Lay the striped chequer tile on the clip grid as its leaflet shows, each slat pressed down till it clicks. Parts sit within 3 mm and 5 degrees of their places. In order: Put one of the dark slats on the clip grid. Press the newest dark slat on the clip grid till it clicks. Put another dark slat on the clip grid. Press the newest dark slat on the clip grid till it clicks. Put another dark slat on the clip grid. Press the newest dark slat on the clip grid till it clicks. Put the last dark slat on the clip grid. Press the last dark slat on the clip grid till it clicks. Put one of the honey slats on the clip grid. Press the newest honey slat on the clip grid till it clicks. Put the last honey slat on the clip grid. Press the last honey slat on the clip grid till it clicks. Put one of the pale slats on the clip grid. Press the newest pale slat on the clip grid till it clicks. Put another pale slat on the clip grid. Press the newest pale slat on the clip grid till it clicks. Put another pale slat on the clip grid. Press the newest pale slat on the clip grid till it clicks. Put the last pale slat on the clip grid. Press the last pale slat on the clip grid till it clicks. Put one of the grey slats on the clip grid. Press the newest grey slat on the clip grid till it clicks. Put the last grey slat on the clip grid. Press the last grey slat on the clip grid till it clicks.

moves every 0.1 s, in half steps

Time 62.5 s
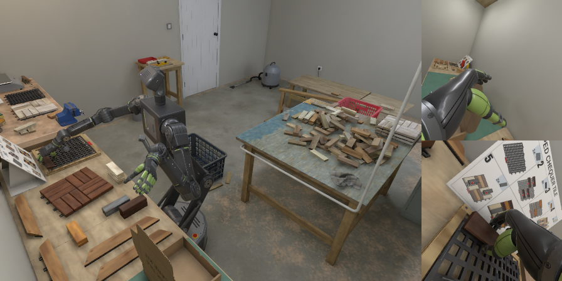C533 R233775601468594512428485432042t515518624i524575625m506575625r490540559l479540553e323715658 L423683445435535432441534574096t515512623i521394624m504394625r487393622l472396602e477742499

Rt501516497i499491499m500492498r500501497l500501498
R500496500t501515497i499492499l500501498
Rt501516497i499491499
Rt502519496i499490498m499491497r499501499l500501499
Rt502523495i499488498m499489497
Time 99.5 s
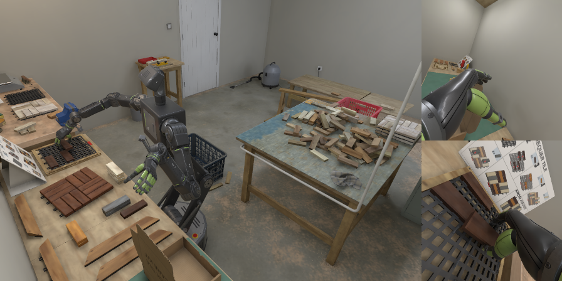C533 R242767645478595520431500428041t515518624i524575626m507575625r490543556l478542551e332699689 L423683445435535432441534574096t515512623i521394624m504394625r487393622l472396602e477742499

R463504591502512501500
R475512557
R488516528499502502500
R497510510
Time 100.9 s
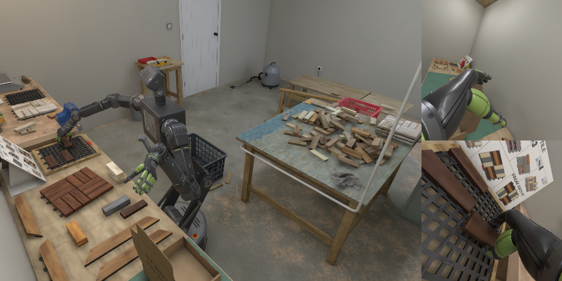C533 R237771656478595521428499430041t515518624i524575626m507575625r490543556l478542551e332701688 L423683445435535432441534574096t515512623i521394624m504394625r487393622l472396602e477742499

R504500506501504498500
R504504505498504508500
R504508505494502520500
R507510504494500521500
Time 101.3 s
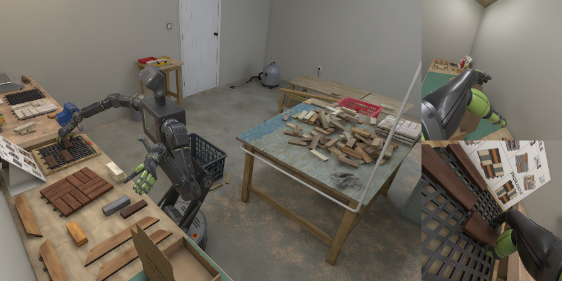C533 R237773657473594521427494432041t515518624i524575626m507575625r490543556l478542551e333701690 L423683445435535432441534574096t515512623i521394624m504394625r487393622l472396602e477742499

R506508501495500515500
R506506496495500506500
R505504494496500500500
R504504497496500495500
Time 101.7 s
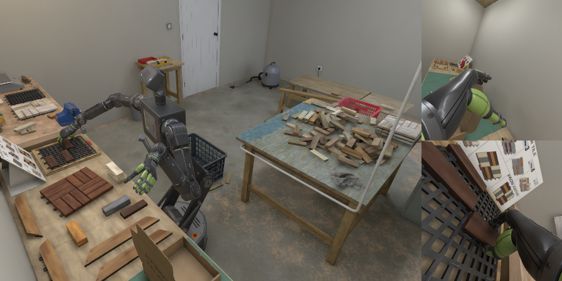C533 R238775657468593517427487433041t515518624i524575626m507575625r490543556l478542551e335702692 L423683445435535432441534574096t515512623i521394624m504394625r487393622l472396602e477742499

R504502502493498492500
R505500503
R506498505500500496500
R503498504505500494500e493492492
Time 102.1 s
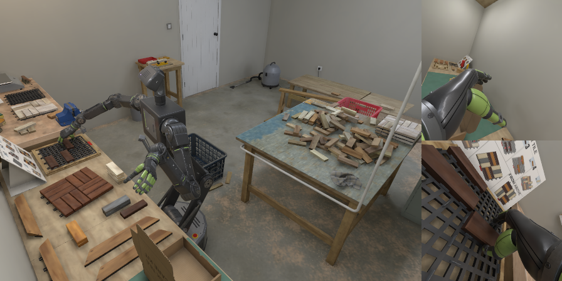C533 R239776657472595514427488433041t515518624i524575626m507575625r490543556l478542551e334702692 L423683445435535432441534574096t515512623i521394624m504394625r487393622l472396602e477742499

R500498500509500491500t501516497i500492498m499492498
R502498501t500505500i500497500m500497500
Rt500499500i500501500m500501500
Rt500497500i499503500m500503500
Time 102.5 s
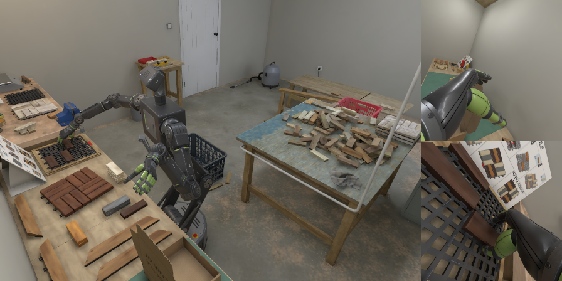C533 R239776657476595518427494432044t515517624i524576626m507577626r490543556l478542551e333702690 L423683445435535432441534574096t515512623i521394624m504394625r487393622l472396602e477742499

Rt500495500i499504500m500504500
Rt500494500i500506500m500505499r500498503l501498502
Rt500496500m500504499r500499503l500499503
Ri500502500m500502500r500498506l501498506
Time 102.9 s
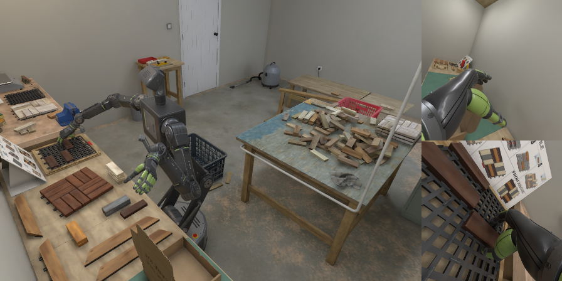C533 R239776658476595518427494432056t515512624i524583626m507582625r490542558l478540553e333702690 L423683445435535432441534574096t515512623i521394624m504394625r487393622l472396602e477742499

R501494498i500499500r500500504
R501482498m500499500r500500504l500500502
R503468499r500500502l500500502
R504466502496500500500r500500502
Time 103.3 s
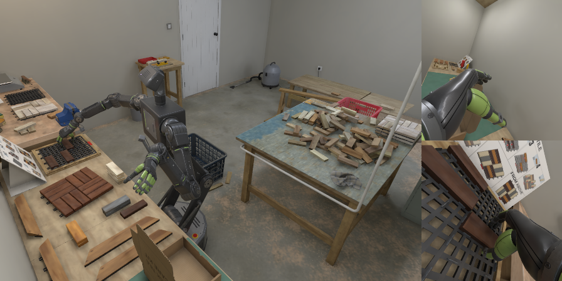C533 R239773657476595518427494432056t515511624i524582626m507582625r490541564l478540557e333700691 L423683445435535432441534574096t515512623i521394624m504394625r487393622l472396602e477742499

R500470500489498499500r500500502
R489480490486496497500l501500501
R477486479483494498500r500499501
R471492474483494498500r500499501l500500501
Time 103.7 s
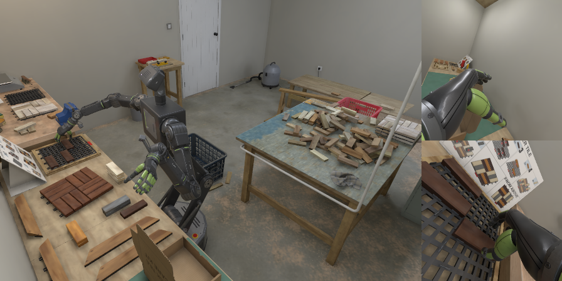C533 R236769655477597508428488431056t515511624i524582626m507582625r490541565l479539559e332702689 L423683445435535432441534573096t515512623i521394624m504394625r487393622l472396602e477742499

R472496477485496499500
R485498486489498499500
hold
hold
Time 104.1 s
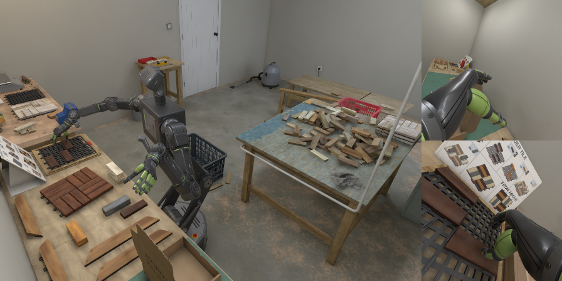C533 R232769651478598499430484431056t515511624i524582626m507582625r490540566l478539560e329705683 L422683445435535432441534574096t515512623i521394624m504394625r487393622l472396602e477742499

R502496501
hold
hold
hold
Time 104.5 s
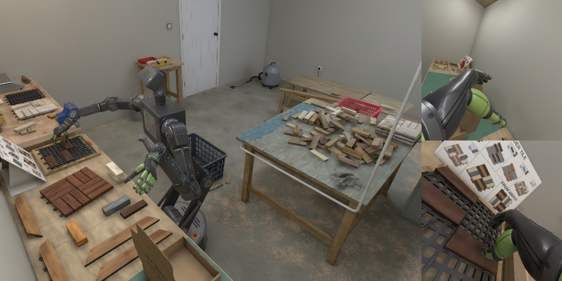C533 R232769651478597500430484431056t515511624i524582626m507582625r490540566l478539560e329705683 L423683445435535432441534574096t515512623i521394624m504394625r487393622l472396602e477742499

hold
hold
R504494502
hold
hold
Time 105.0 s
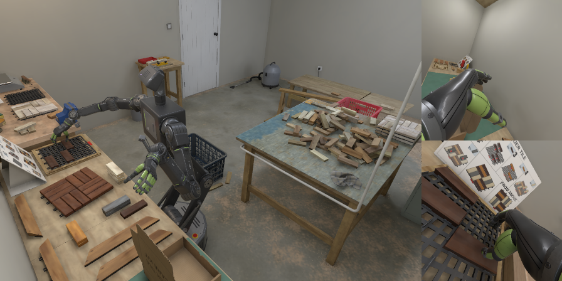C533 R232768652478597500430483431056t515511624i524582626m507582625r490540566l478539560e329705683 L423683445435535432441534574096t515512623i521394624m504394625r487393622l472396602e477742499

hold
R501506498
R501520498
R503526499
R504518497t500501500
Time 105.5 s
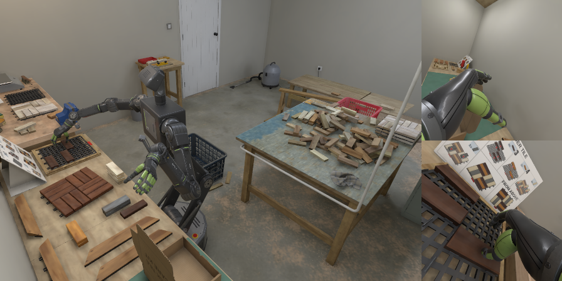C533 R232771651477597499429483431056t515511624i524582626m507582625r490540566l478539560e329707682 L423683445435535432441534574096t515512623i521394624m504394625r487393622l472396602e477742499

R503522499
R500524500
R500528500t503500501
R500530500
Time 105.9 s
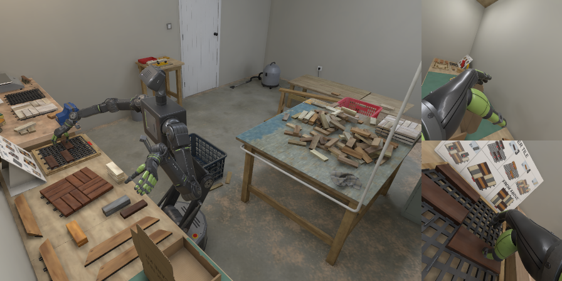C533 R232771651478597500429484431055t513512624i524582626m507582625r490540566l478539560e329707681 L424683444435535432441533574096t515512623i521394624m504394625r487393622l472396602e477742499

R500532500
Rt504499501
R499532497
R499532497
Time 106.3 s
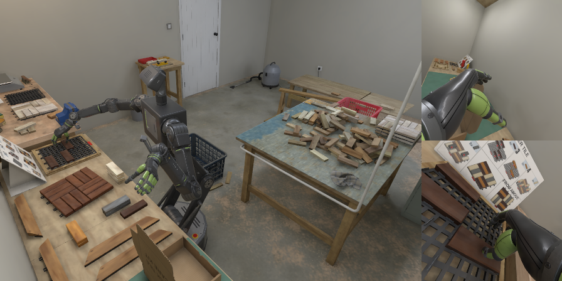C533 R232771652478598501429484432054t514513624i524582626m507582625r490540566l478539560e328707680 L424683444435535432441533574096t515512623i521394624m504394625r487393622l472396602e477742499

Rt504498501
hold
Rt505498501
R503510495t505495501i500503499m500502500
R508470488499500502500t505494501
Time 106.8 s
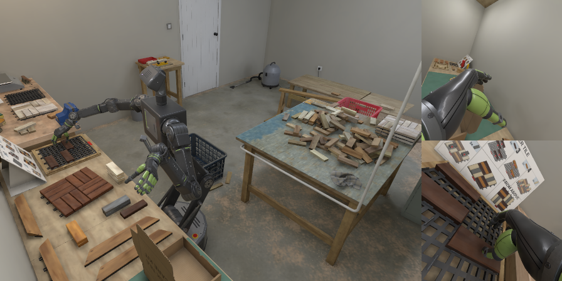C533 R232771652479598501429485431054t514513624i524582626m507583625r490540566l478539560e328707681 L424683445435535432441534574096t515512623i521394624m504394625r487393622l472396602e477742499

R521444463499498502500t505493501i500502500
R543444432498492504500t500498500
R564468405501486503500t497501499
R571486392501482503500t497502499
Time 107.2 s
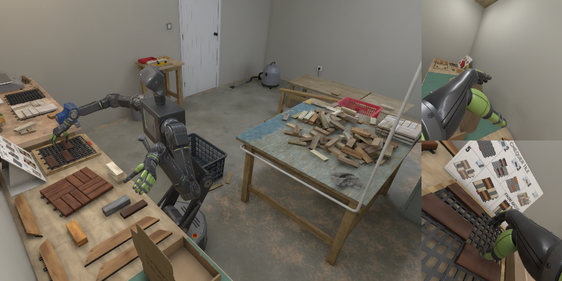C533 R240763638477597501433485427062t517508625i524585625m507584625r490540566l478539560e332700689 L423683445435535432441534573096t515512623i521394624m504394625r487393622l472396602e477742499

R571496388501480503500
R570504390502478501500t499501500e495498493
R571502391504476502500e489500486
R575500392503474504500e488506480
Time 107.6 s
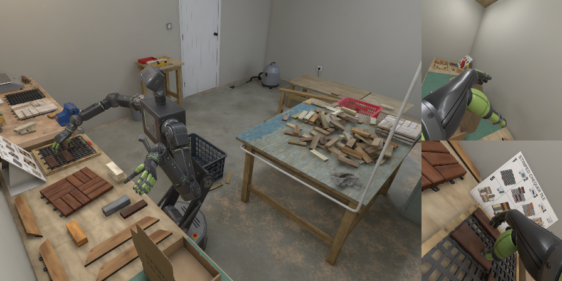C533 R255763614476597499446485417060t515509624i524584625m507584625r490540566l478539560e331700687 L423683445435535432441534574096t515512623i521394624m504394625r487393622l472396602e477742499

R580500392503472504500
R580502395503470504500
R580502395504470502500
R583502399504470502500
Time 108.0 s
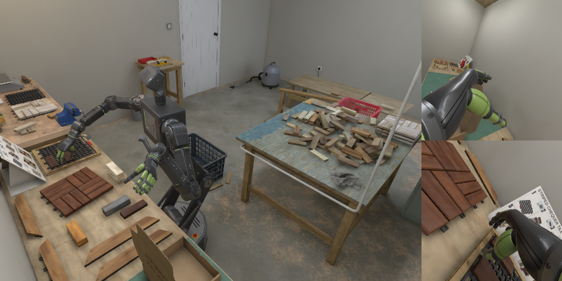C533 R272764591474596496465486407060t515509624i524584625m507584625r490540566l478539560e328703681 L423683445435535432441534574096t515512623i521394624m504394625r487393622l472396602e477742499

R585502400503468504500
R587502405503468504500e480512452
R590502407504468502500
R594502409504468502500
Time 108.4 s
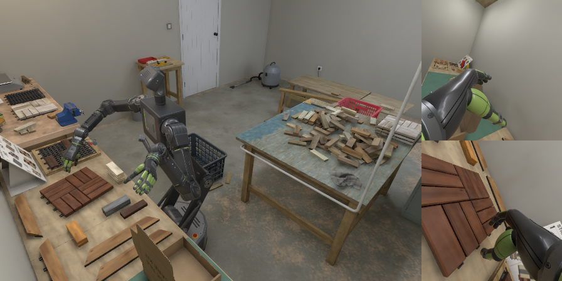C533 R290764570473596492489488401060t515509624i524584625m507584625r490540566l478539560e323707670 L423683445435535432441534574096t515512623i521394624m504394625r487393622l472396602e477742499

R596502412503466504500
R597502415503466504500
R601502417503466504500
R603502420503468504500
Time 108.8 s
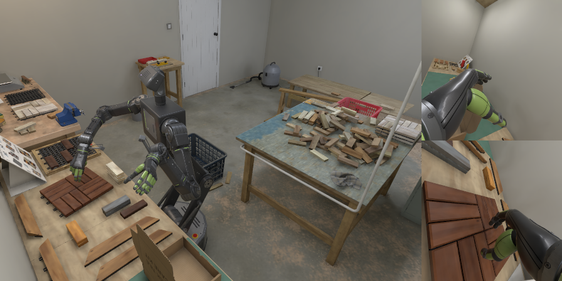C533 R311765550473596487514491401060t515509624i524584625m507584625r490540566l478539560e321712656 L423683444435535432441534574096t515512623i521394624m504394625r487393622l472396602e477742499

R606502424503468504500e495510417
R607502427503468504500
R608502429504470502500
R609502432504472502500
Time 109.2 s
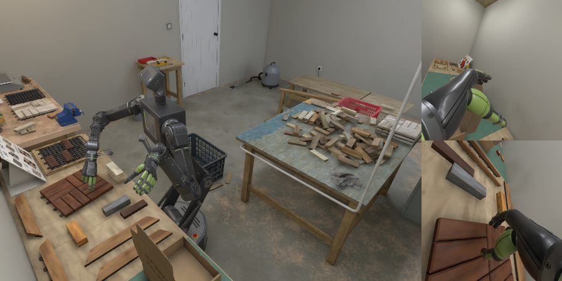C533 R335766534474595484537494407060t515509624i524584625m507584625r490540566l478539560e321714638 L423683444435535432441534574096t515512623i521394624m504394625r487393622l472396602e477742499

R611500433503472504500
R611502436503472504500
R613502436503474504500
R612500438501476503500
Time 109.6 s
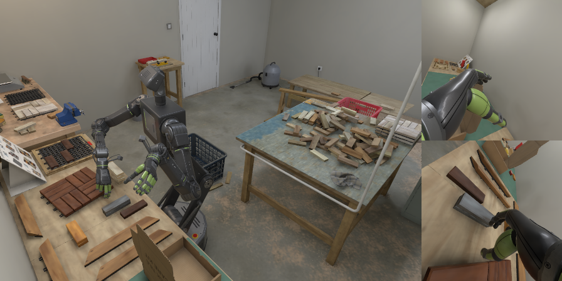C533 R359767519475595481555498417060t515509624i524584625m507584625r490540566l478539560e326717617 L423683444435535432441534574096t515512623i521394624m504394625r487393622l472396602e477742499

R614502439502478501500e546502405
R615504442502480501500e553496406
R606508446501484503500e559504415
R593516453500488500500e562512431
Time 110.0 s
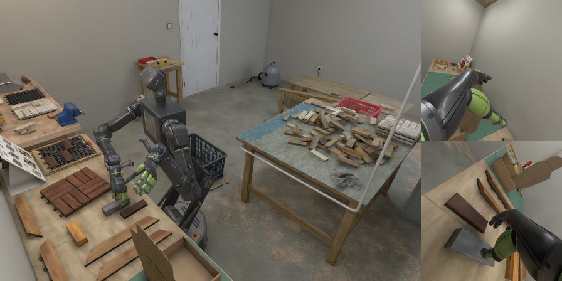C533 R383768506477595479567500426060t515509624i524584625m507584625r490540566l478539560e337717597 L423683444435535432441534573096t515512623i521394624m504394625r487393622l472396602e477742499

R567524469500492500500
R534528486
R510524498
hold
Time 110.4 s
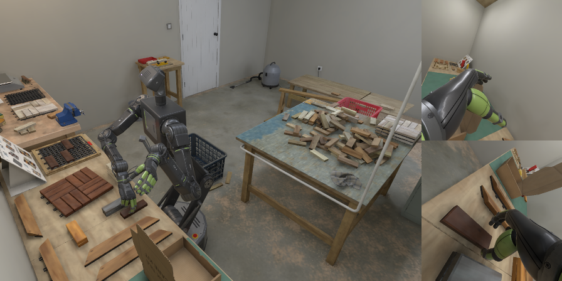C533 R393774501477595479570501428060t515509624i524584625m507584625r490540566l478539560e345720591 L423683444435535432441534574096t515512623i521394624m504394625r487393622l472396602e477741499

R501500503
hold
hold
hold
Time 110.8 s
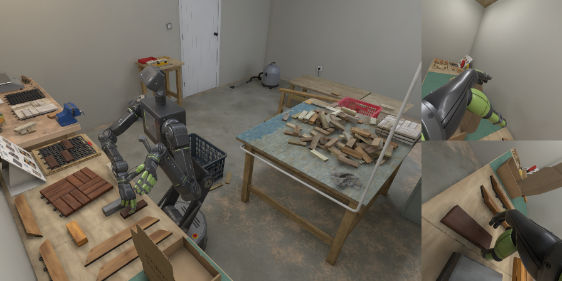C533 R393774501477595479570500428060t515509624i524584625m507584625r490540566l478539560e345721591 L423683444435535432441534574096t515512623i521394624m504394625r487393622l472396602e477741499

hold
R497498505
hold
hold
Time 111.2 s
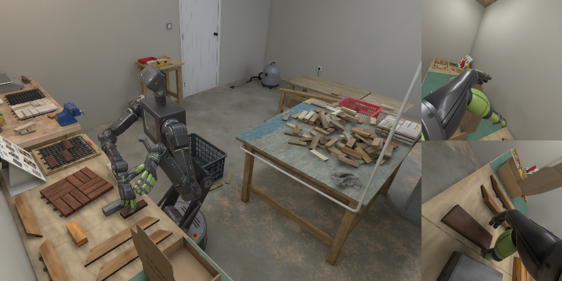C533 R392774501477595479570500428060t515509624i524584625m507584625r490540566l478539560e345721592 L423683444435535432441534574096t515512623i521394624m504394625r487393622l472396602e477741499

hold
R512506515500498500500
R525514526t500501500
R530520533t500506500i500498500m500497500r500500499l501500499e508532515
R532520534t500504500i500496500m500496500r501500500l501500500e514544521
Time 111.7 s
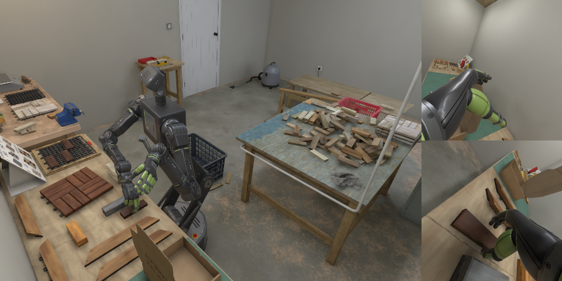C533 R396777505478595478570500429058t515511624i524584625m507583625r490540566l479539560e345724594 L423683444435535432441534574096t515512623i521394624m504394625r487393622l472396602e477742499

R525522526t500511499i500494499m499495499r500500499l500500499e514536516
R512520515t499500500i500498500m500499500r500500501l500500501e512520508
R504512506t500498500
hold
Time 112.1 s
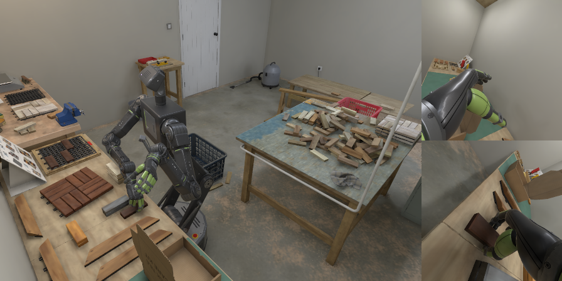C533 R400781509478595478570500429050t515515624i524580625m506580625r490540566l479539560e347730596 L423683444435535432441534574096t515512623i521394624m504394625r487393622l472396602e477741499

Rt500498500
Rt500505500i500495500m500495500
Rt500505500r500500499
Rt500505500i500495500m500495500
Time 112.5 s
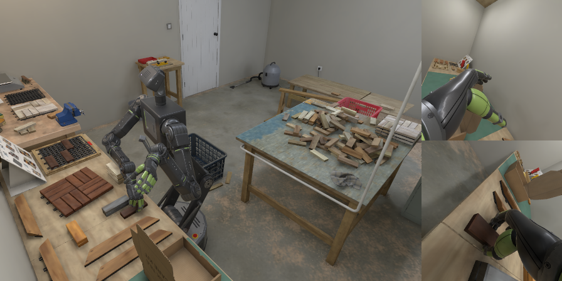C533 R400781509478595478570500429045t515517624i524577626m507576625r490540566l479539560e347730596 L423683444435535432441534574096t515512623i521394624m504394625r487393622l472396602e477741499

Rt500499500i500499500m500499500
Rt501516497i499492499m499492498r500500499l500500498
Rt503533491i499484497m499485495r500500497
Rt504543484i498478494m499479492l501500497
Rt503539486i498479495m500480493r500500497
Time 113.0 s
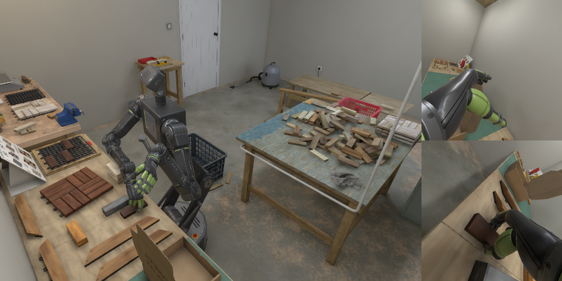C533 R400781509478595478570500429041t515520624i523576625m506575625r490540563l479539557e347730596 L423683444435535432441534574096t515512623i521394624m504394625r487393622l472396602e477741499

Rt503537487r500500497l501501497
Rt503534489i498481495m499482494r500500497
Rt502529492i499484497m499485496r500500497l500500498
R501494503t501522495i499487498m499488497r500500497l500500498
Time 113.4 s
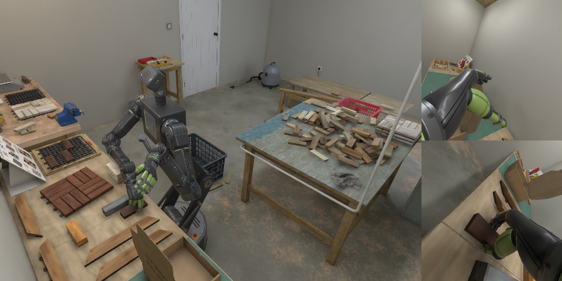C533 R400781509478595478570500429041t515520624i523576625m506576625r490540560l479540554e347730596 L423683444435535432441534574096t515512623i521394624m504394625r487393622l472396602e477741499

R501472503t501519496i499489498m500490497l500500498
R495444504t501516497i499491499m500491498r500501498l500501498
R477420511500504500500t501515497m500492498l500501498
R452410520500512500500
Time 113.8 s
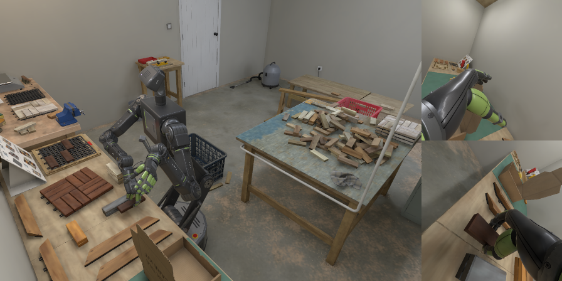C533 R396769510477595479568500427042t515518624i523575626m506575625r491541557l479541552e344725596 L423683444435535432441534574096t515512623i521394624m504394625r487393622l472396602e477741499

R418428532498516499500t501521496i499489498m500489498r499501499l500501499
R390456540500518500500t501524495i499488498m500488497
R375480546500520500500t501524494i499487497r499501499
R376492549500522500500i499488497r500502499
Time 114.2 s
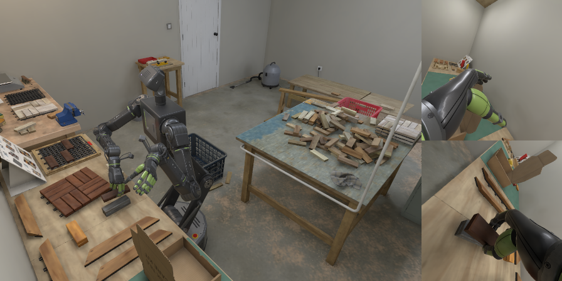C533 R372761518475595482557499418041t515519624i524575625m507575626r490542556l478542551e332720609 L423683444435535432441534574096t515512623i521394624m504394625r487393622l472396602e477741499

R378498550500524500500t501522495i499489498
R380498551500524500500
R380498555502526501500e468482580
R381496558500526500500e473480579
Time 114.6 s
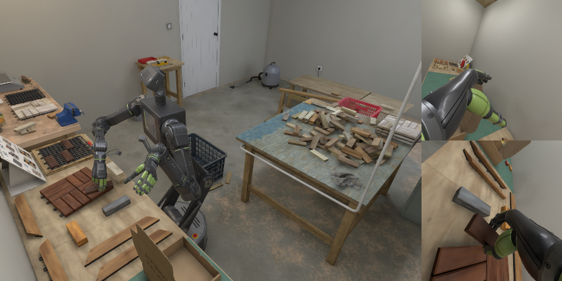C533 R346761530472595487541500409041t515519624i524575625m507575626r490543556l478542551e324718627 L423683444435535432441534574096t515512623i521394624m504394625r487393622l472396602e477742499

R381496563500528500500e480482579
R385498567500530500500e487484574
R387498573499530502500
R391498577500530500500t502521495m499489497
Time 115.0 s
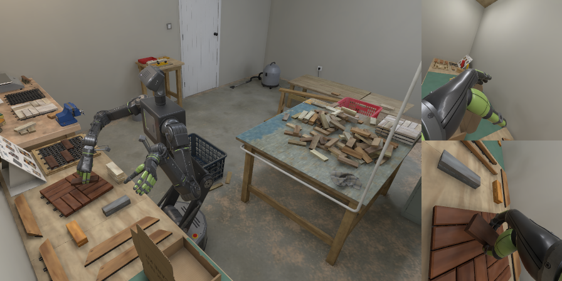C533 R320761544470595493520499402041t515519624i524575625m507575626r490543556l478542551e321714644 L423683444435535432441534574096t515512623i521394624m504394625r487393622l472396602e477742499

R396496582500532500500
R399498588502532501500
R404498595502532501500
R410498598500532500500t502522495
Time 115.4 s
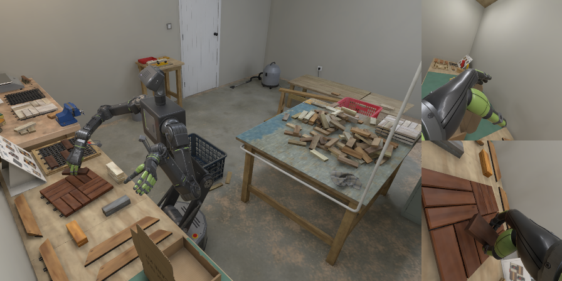C533 R299761564470595501496500400041t515519624i524575625m506575626r490543556l478542551e322711661 L423683444435535432441534574096t515512623i521394624m504394625r487393622l472396602e477742499

R416498603499530502500
R422498609499530502500e517472572
R431496613500532500500
R437496616502530501500
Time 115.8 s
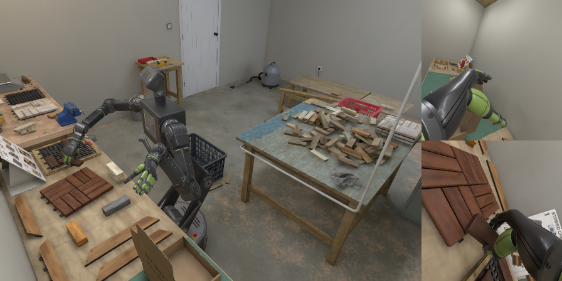C533 R282761587471595508473500404041t515519624i524575625m506575626r490543556l478542551e326706677 L423683445435535432441534574096t515512623i521394624m504394625r487393622l472396602e477742499

R442498619502530501500
R446500623500530500500
R454496625500528500500
R458496627500526500500
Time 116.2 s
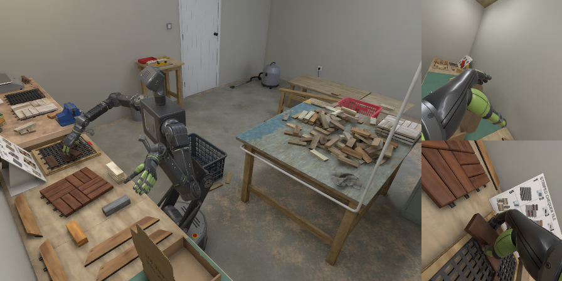C533 R271761614473595514453500412041t515519624i524575625m506575626r490543556l478542551e333700691 L423683445435535432441534574096t515512623i521394624m504394625r487393622l472396602e477742499

R462498627500526500500
R466498629502524501500
R470498629502522501500
R472496629500522500500
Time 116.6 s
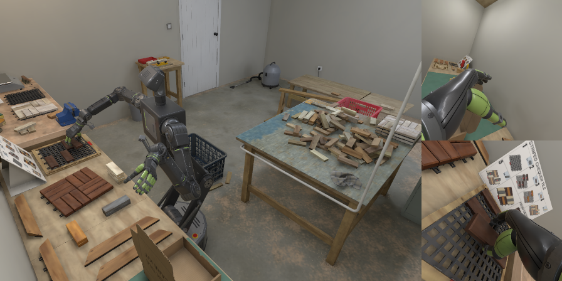C533 R264762639476595519440500420041t515519624i524575625m506575626r490543556l478542551e341693701 L423683445435535432441534574096t515512623i521394624m504394625r487393622l472396602e477742499

R474498630500520500500
R476504627500518500500
R479516611500514500500
R486530589502510501500
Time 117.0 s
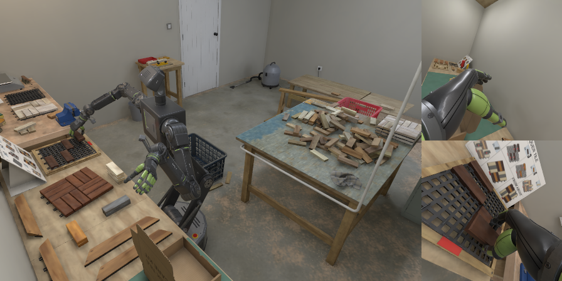C533 R258764668479595521429500429041t515519624i524575625m506575626r490543556l478542551e347687706 L423683445435535432441534574096t515512623i521394624m504394625r487393622l472396602e477742499

R492536552502506501500
R497530519
R502518501
hold
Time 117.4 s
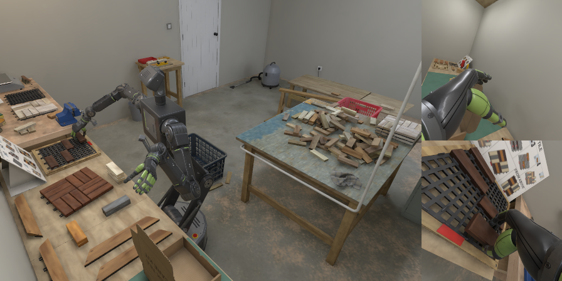C533 R257770673479595522428500431041t515519624i524575625m506575626r490543556l478542551e346689705 L423683445435535432441534574096t515512623i521394624m504394625r487393622l472396602e477742499

hold
hold
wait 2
R502494496
hold
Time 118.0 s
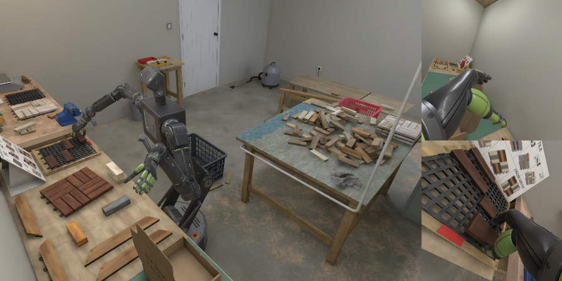C533 R257770672479595522428500431041t515519624i524575625m506575626r490543556l478542551e346689705 L423683445435535432441534574096t515512623i521394624m504394625r487393622l472396602e477742499

R504496497
hold
hold
R507506499487500504500
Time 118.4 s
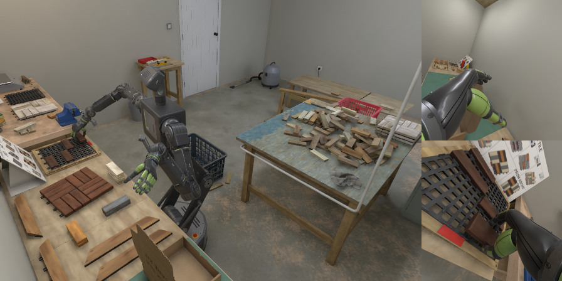C533 R257770672479595521428499431041t515519624i524575625m506575626r490543556l478542551e346689705 L423683445435535432441534574096t515512623i521394624m504394625r487393622l472396602e477742499

R512516499478500509500
R508516502480500508500
R503512504487500507500
R500508504495502506500
